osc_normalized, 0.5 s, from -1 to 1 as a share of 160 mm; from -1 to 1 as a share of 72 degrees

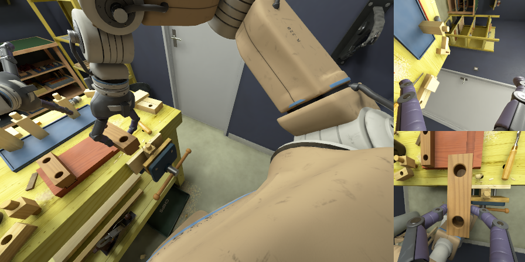R 398 -36 1079, 13 27 -95, 29 -93 -22, 38, tips 0 -28 145, 0 27 146. L 674 62 1156, 89 -36 -30, 33 4 94, 126, tips 0 102 126, 0 -98 133. Base. Head -40 48. Camera 83 -50 1364, 51 -43 -74, -64 -77 0

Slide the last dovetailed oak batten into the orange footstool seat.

[0.032, 0.005, -0.257, -0.005, -0.016, -0.009, 0.62, 0.000, 0.000, 0.000, 0.000, 0.000, 0.000, 0.134, -0.040, -0.313, 0.000, 0.002, -0.076, -1.00, 0.000, 0.000, 0.000, 0.000, 0.000, 0.000, 0.000, 0.000, 0.000, 0.000, 0.000]
